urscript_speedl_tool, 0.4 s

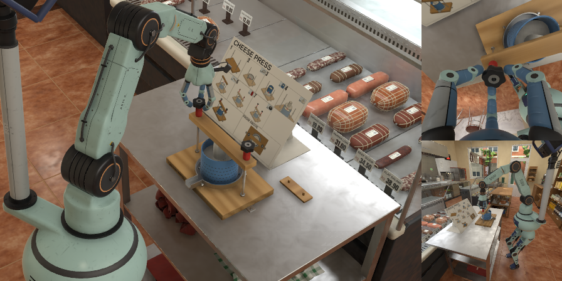R 12 1152 1546, 0 100 1, -23 0 -97, 41, tips 0 -26 146, 26 19 147, -24 14 147. Base. Camera 1388, 3 65 76, 100 -4 0

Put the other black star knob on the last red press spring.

speedl(in_tool([0.002, 0.001, 0.000, -0.01, -0.01, -2.00]), a=5)
rq_move(156)
set_thumb([0.000, -0.018, 0.000])
set_index([0.010, -0.001, -0.002])
set_middle([-0.018, 0.011, -0.001])
set_base([0.000, 0.000, 0.000])
